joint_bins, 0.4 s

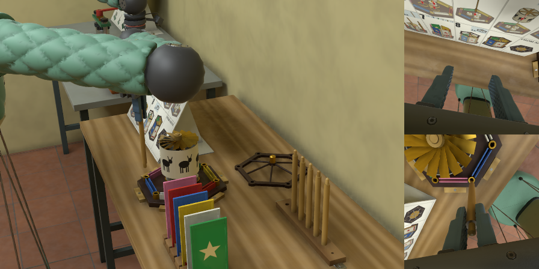R joints 86 44 -102 133 -103 82 -43, 528 -96 229, 0 0 -100, -72 -69 0, 13. L joints 83 57 -92 127 -98 86 -110, 607 224 272, 0 0 -100, 0 -100 0, 50. Torso joints 773. Base. Camera 192 -1670 920, 28 86 -43, 94 -33 -4

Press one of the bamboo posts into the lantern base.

123 127 125 125 121 125 128 0 128 128 128 128 128 128 128 117 128 128 128 128
